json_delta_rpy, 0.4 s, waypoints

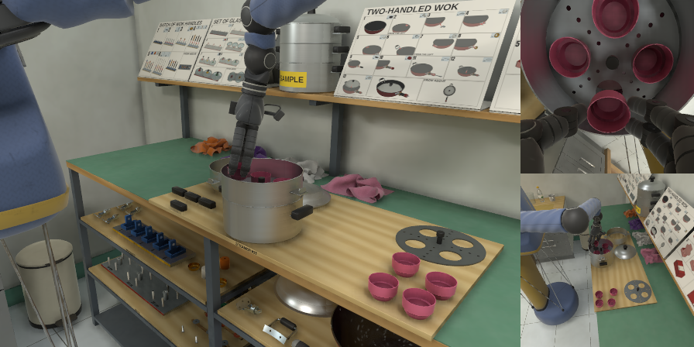R 605 -87 186, -15 14 -98, -69 -73 0, 47, tips 0 -36 177, 15 35 178, -15 34 178. Camera -45 -806 473, 68 67 -31, 70 -71 0

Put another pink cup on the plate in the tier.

{"arm": {"position": {"x": -0.3, "y": -0.8, "z": -39.7}, "rotation": {"roll": -0.3, "pitch": 0.2, "yaw": -0.1}, "grip": 0.21, "thumb": {"thumb_x": 0.0, "thumb_y": 2.0, "thumb_z": -0.6}, "index": {"index_x": 0.0, "index_y": -2.0, "index_z": -1.0}, "middle": {"middle_x": 0.0, "middle_y": -3.0, "middle_z": -0.8}}}
